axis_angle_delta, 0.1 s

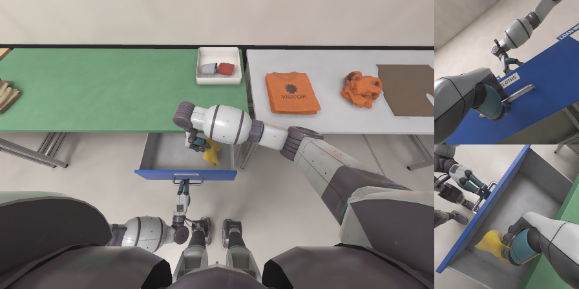R 457 55 807, 0 -70 -72, 0 72 -70, 0, tips 24 49 152, 33 71 154, 6 69 153. L 300 171 676, 93 -1 -37, -37 0 -93, 0, tips 21 -50 152, 26 -63 154, 7 -56 151. Base. Head 0 63. Camera 111 1 1514, 45 0 -89, 0 -100 0

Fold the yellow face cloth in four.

right position: 0.0 0.1 -1.3; rotation: -0.99 -0.15 -0.01 1.6; gripper: 0.0; thumb: 0.2 2.9 -1.3; index: -0.4 -2.1 -0.9; middle: 0.0 -0.8 -0.3
left position: -0.1 0.0 0.2; rotation: 0.18 0.98 -0.04 0.1; thumb: 0.4 -2.9 -1.4; index: 0.3 1.9 -0.9; middle: -0.1 0.4 -0.2
base: 0.0 0.0 0.0
